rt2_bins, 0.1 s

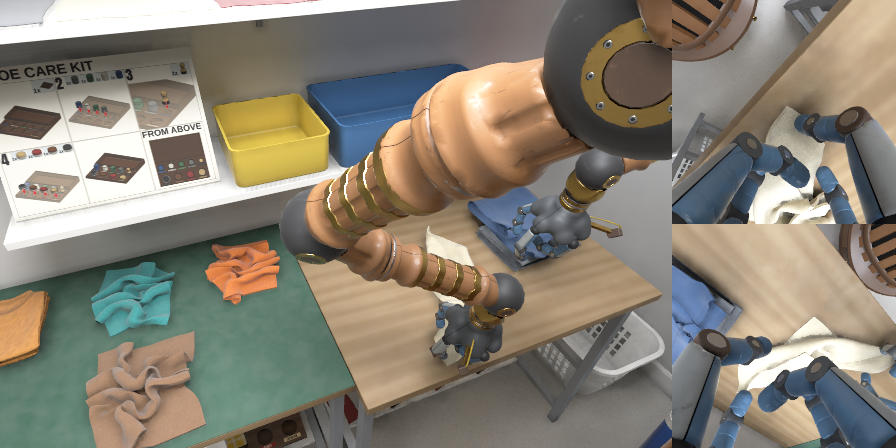R 465 -228 197, 21 0 -98, 1 100 0, 45, tips 0 -32 179, -21 0 142, 0 33 179, -72 0 179. L 384 17 23, 24 0 -97, 1 100 0, 40, tips 0 30 179, -21 0 142, 0 -30 179, -72 0 179. Base. Camera -87 507 920, 72 -27 -64, -35 -94 1

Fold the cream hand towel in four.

0 128 128 128 128 128 128 196 128 128 128 128 128 128 128 128 128 128 128 128 128 128 127 128 128 128 203 128 128 128 128 128 128 128 128 128 128 128 128 128 128 128
